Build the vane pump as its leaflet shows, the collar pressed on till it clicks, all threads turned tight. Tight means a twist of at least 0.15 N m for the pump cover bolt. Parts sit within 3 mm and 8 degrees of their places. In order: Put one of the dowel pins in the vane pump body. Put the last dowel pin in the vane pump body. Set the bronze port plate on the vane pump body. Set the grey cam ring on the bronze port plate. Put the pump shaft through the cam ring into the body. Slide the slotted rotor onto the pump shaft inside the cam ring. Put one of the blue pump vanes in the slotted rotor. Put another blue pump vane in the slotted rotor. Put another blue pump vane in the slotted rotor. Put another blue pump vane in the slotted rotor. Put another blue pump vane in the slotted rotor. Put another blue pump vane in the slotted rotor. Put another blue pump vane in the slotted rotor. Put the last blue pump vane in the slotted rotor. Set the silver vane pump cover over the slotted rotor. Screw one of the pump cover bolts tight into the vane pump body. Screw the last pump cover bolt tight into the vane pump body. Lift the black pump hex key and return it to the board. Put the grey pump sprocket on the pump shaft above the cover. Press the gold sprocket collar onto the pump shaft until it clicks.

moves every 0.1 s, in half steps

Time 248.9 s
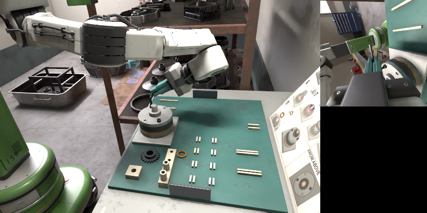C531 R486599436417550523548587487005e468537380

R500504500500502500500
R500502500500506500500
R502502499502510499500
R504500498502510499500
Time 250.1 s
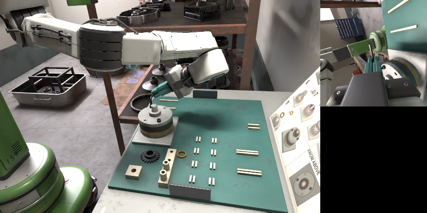C531 R486600436419550531547587483005e466538378

R509500495500526500500e479494477
R511500494500532500500e475490473
R511500494499532498500e471492470
R509500495499528498500
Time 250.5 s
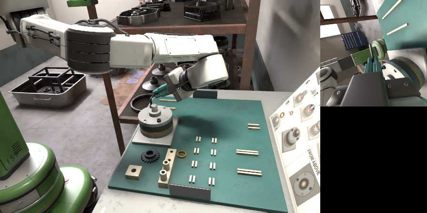C531 R488600435427550547542587474005e461538373

R506500495498522501500
R504500498498504501500
R498500501498490501500
R498500501497488499500
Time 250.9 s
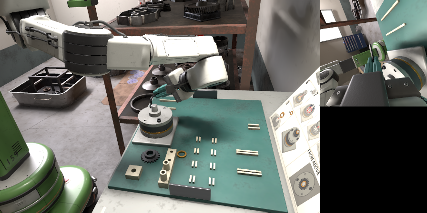C531 R488600435427549548541587473005e460538372

hold
R499498498
hold
hold
R499492498
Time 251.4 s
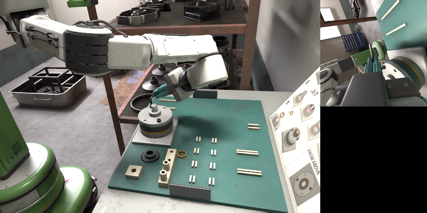C531 R488600435427550547542587474005e460538372

R501480497
R503458492500502500500
R507442478500508500500
R519446445503518501500e469470475
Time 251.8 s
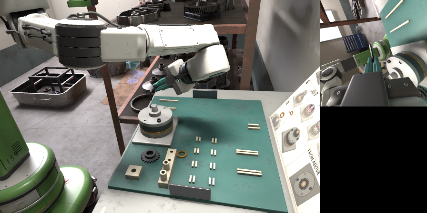C531 R489591431429550549542586472005e458534370

R532466414503528501500e465482471
R535498403502530499500e468502474
R532524414500528500500e477518482
R519542445500518500500
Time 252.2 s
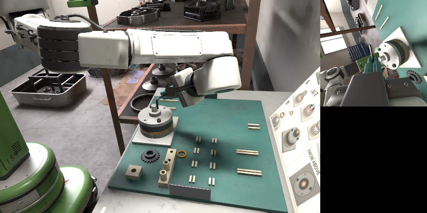C531 R497592413441549564535587465005e452533365

R508546476500510500500
R503534494
R502518499
hold
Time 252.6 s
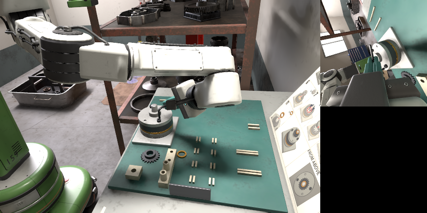C531 R497598411442549565534587464005e452538365

hold
hold
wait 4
R496502502500496500500
R493504504500492500500
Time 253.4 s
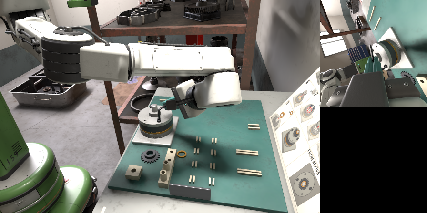C531 R497598412441550564535587465005e452538365

R495504503
R498504501
R502504499500504500500
R503502501500508500500
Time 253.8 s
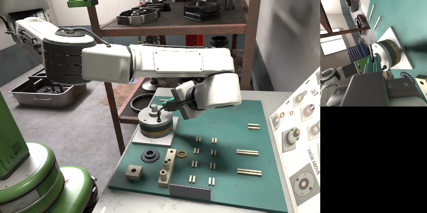C531 R497599412441549564535587465005e452539365

R502500499500510500500
R501500497500508500500
R499500498500502500500
R498500501500496500500
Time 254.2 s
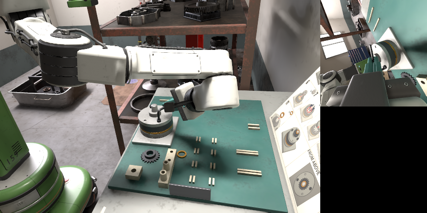C531 R497599411443549566533587463005e451539364

hold
hold
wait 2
R502502499499504498500
R503502496499512498500e490494494
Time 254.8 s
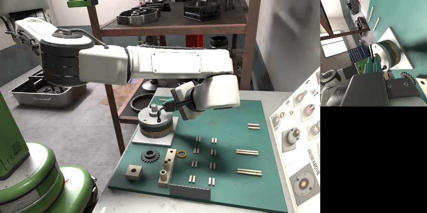C531 R497599412443550566533587463005e451540364

R503502494502520499500
R505502493502526499500
R507504492500530500500e457514473
R507502492499532498500e451520471
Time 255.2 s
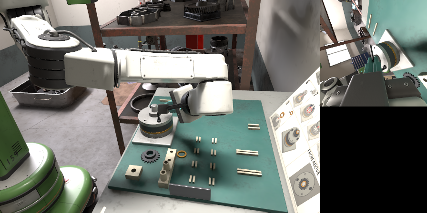C531 R498599410455549575526587459005e445540360

R504502491499528498500e450524474
R502502495501520497500e460518480
R500502500499502498500e488522495
R498502505499488498500
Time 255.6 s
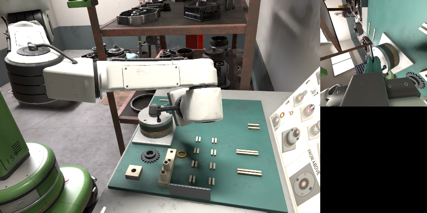C531 R499599409465549580520587455005e438544357

R498502505499488498500
hold
hold
R498494501
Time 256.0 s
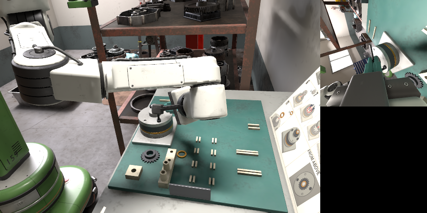C531 R499599410461549578523587456005e440545358

R501486497498496496500
R513482486485488488500
R532490470467478479500
R555510449448468464500e543442523
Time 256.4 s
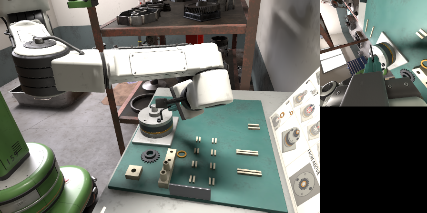C531 R502597407460561568534579449005e443539359

R577534431438460451500e546444528
R591548419437456443500e533458524
R601556416440454436500e521480514
R605556416445454429500e502496499
